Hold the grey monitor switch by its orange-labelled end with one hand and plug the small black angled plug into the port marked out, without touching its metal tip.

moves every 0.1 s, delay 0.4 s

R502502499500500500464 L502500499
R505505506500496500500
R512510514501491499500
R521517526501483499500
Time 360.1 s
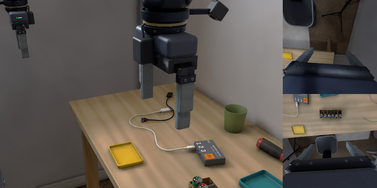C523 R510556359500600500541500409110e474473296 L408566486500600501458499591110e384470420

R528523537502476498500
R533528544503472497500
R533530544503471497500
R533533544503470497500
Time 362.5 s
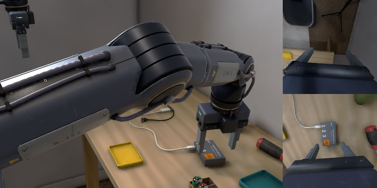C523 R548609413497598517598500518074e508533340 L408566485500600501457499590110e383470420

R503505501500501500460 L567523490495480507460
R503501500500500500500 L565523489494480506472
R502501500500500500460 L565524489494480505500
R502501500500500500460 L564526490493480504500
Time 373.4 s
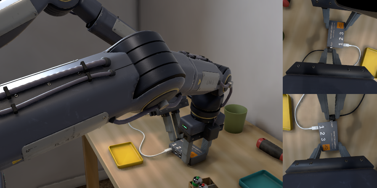C523 R536618417492599511584501555054e506537344 L526617437525590465418500443016e456517439

hold
L504503494498501499500
L501502498499501499500
L498502502500500500500
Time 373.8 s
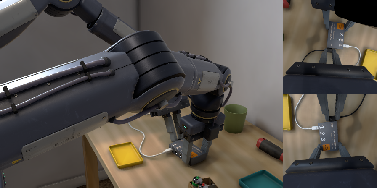C523 R536618416492599511584501555054e506537344 L527617436525590465418500443016e457518438

L496502504500500501500
R499502503 L497502505
L498502505
hold
hold
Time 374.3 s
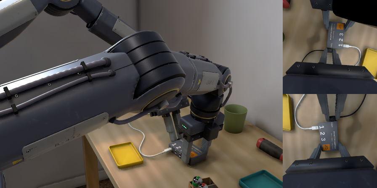C523 R535618417492599512583501555054e506537345 L526617437525590465418501443016e456517438

hold
L502502501501500501514
R503502498500500500523 L503502499
hold
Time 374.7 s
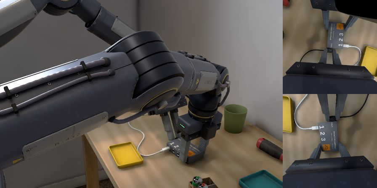C523 R534618418491599512583501556054e506537345 L525617438524590464418500443016e455517439

R503502499
hold
hold
hold
hold
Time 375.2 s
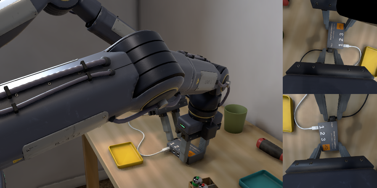C523 R534618418491599512583501556058e506536345 L525617438524591465418500443030e456517439

hold
R502501500 L502501500
R502500500 L502497500
R503496498 L501491500
R506485493 L499480503
R510473488 L496471508
R512463485 L492465513
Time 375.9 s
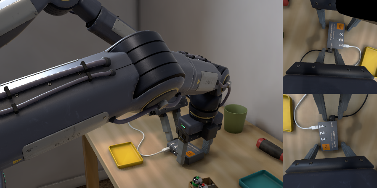C523 R535618418491599512583501556077e506536345 L526617438524591465418500443030e456517439

R512461484 L490465516
R510467487 L491472516
R507478492 L494481513
R505489497 L497491508
